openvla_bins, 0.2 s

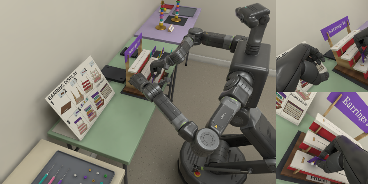R 100 -103 1401, -15 70 69, -85 -45 27, 0, tips 15 37 124, 17 52 126, 6 45 62, -10 43 56, -22 42 51. L 13 -43 1196, -6 25 97, 53 83 -18, 30, tips 15 -25 125, 21 -70 126, 4 -69 125, -13 -70 121, -28 -72 109. Base. Camera 977, 0 -75 -66

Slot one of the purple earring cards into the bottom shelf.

128 128 128 128 128 128 31 128 122 128 126 139 127 128 127 132 128 127 131 128 127 130 128 128 128 128 128 128 82 128 128 128 128 128 128 128 128 128 128 128 128 128 128 128 128 128 128
